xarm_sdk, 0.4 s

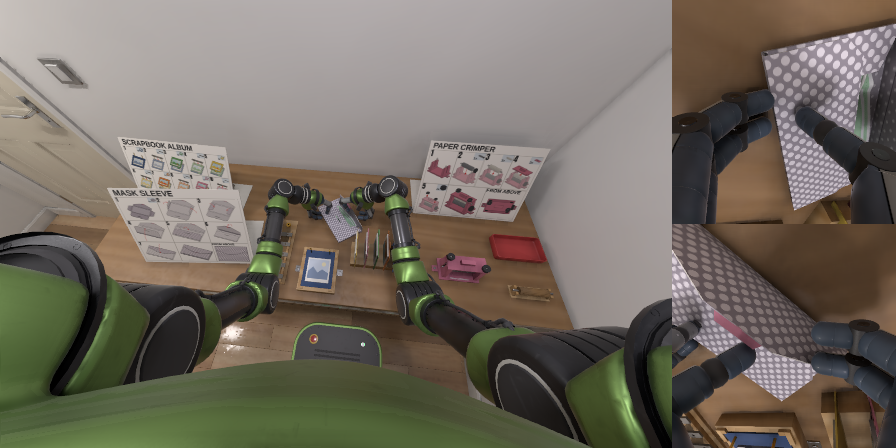R 593 -14 58, 5 21 -98, -22 -95 -21, 37, tips 0 -28 130, 12 26 131, -12 26 130. L 604 115 22, 11 -30 -95, 33 -89 32, 16, tips 0 17 145, 12 -16 146, -12 -16 147. Base. Head 6 60. Camera 99 7 826, 50 5 -87, 10 -99 0
right.set_servo_cartesian([593.1, -14.1, 58.3, -167.7, -0.1, -12.8])
right.set_gripper_position(250)
right.move_thumb(0.0, -28.0, 129.5)
right.move_index(11.5, 26.4, 130.8)
right.move_middle(-11.5, 26.0, 130.1)
left.set_servo_cartesian([604.3, 114.9, 22.3, 161.4, 0.1, 20.4])
left.set_gripper_position(109)
left.move_thumb(0.0, 17.4, 145.5)
left.move_index(11.5, -15.7, 146.4)
left.move_middle(-11.5, -16.3, 146.6)
base.move(0.0, 0.0, 0.0)
head.move(5.9, 60.0)

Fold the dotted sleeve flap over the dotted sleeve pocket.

right.set_servo_cartesian([584.1, 2.5, 54.4, -167.2, 0.1, -2.9])
right.set_gripper_position(249)
right.move_thumb(0.0, -28.0, 129.1)
right.move_index(11.5, 26.0, 130.4)
right.move_middle(-11.5, 26.3, 130.4)
left.set_servo_cartesian([603.0, 114.3, 17.5, 161.8, 0.1, 20.4])
left.set_gripper_position(8)
left.move_thumb(0.0, 11.8, 143.7)
left.move_index(11.5, -6.7, 143.3)
left.move_middle(-11.5, -15.9, 147.3)
base.move(0.0, -0.1, 0.0)
